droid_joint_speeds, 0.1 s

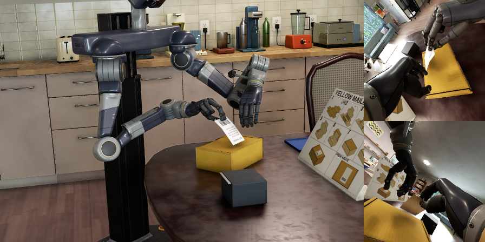R joints 49 20 -113 118 -68 -68 72, 455 -8 922, 84 6 -54, 54 3 84, 0, tips 15 42 123, 23 54 125, 7 54 124, -10 43 56, -22 42 51. L joints 29 57 -48 89 70 -93 -32, 504 84 898, -1 -1 -100, -31 95 -1, 31, tips 15 -24 124, 21 -70 126, 4 -70 126, -13 -70 121, -27 -73 110. Torso joints 485. Base. Camera 1571 -1430 1368, -66 71 -24, 74 67 -4

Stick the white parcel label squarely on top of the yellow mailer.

[0.02, 0.03, -0.03, 0.02, 0.02, -0.01, 0.01, 1.00, 0.000, 0.000, 0.000, 0.000, 0.000, 0.000, 0.000, 0.000, 0.000, 0.000, 0.000, 0.000, 0.000, 0.000, 0.000, 0.00, 0.00, 0.00, 0.00, 0.00, 0.00, 0.00, 0.67, 0.000, 0.000, 0.000, 0.000, 0.000, 0.000, 0.000, 0.000, 0.000, 0.000, 0.000, 0.000, 0.000, 0.000, 0.000, 0.000, 0.000, 0.000, 0.00]
